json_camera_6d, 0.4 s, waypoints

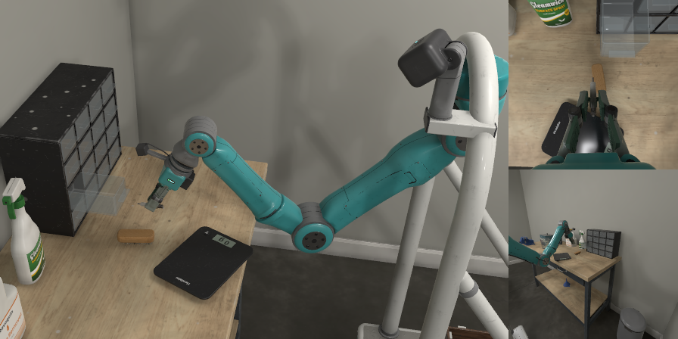R -248 78 1566, -54 66 53, 10 -57 81, 17. Camera 1132, 4 -82 -58
{"arm": {"position": [-0.248, 0.078, 1.566], "rotation": [-0.838, -0.490, -0.242, 0.099, -0.571, 0.815], "gripper": 0.017}}

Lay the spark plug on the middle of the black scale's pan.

{"arm": {"position": [-0.165, 0.165, 1.562], "rotation": [-0.848, -0.465, -0.255, 0.071, -0.576, 0.814], "gripper": 0.001}}
